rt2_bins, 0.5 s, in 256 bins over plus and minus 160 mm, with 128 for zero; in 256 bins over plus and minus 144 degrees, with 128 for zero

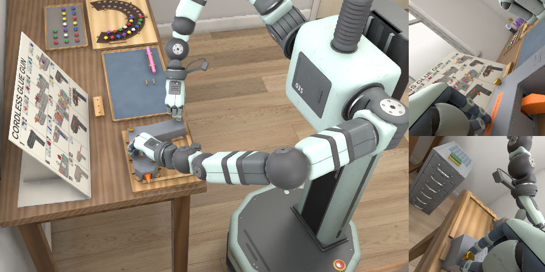R 414 -210 67, -1 0 -100, 48 88 0, 3, tips 13 29 104, 13 50 105, 6 38 52, -8 36 47. L 569 -131 62, 25 -45 -86, -40 76 -51, 0, tips 11 -40 102, 18 -40 105, 3 -43 105, -11 -42 102. Base. Camera 834 740 1096, -32 -60 -73, -90 43 4

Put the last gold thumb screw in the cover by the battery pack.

0 128 127 127 128 128 95 255 129 128 128 128 128 128 128 128 128 128 128 128 128 128 128 128 128 128 254 128 128 128 128 128 128 128 128 128 128 128 128 128 128 128
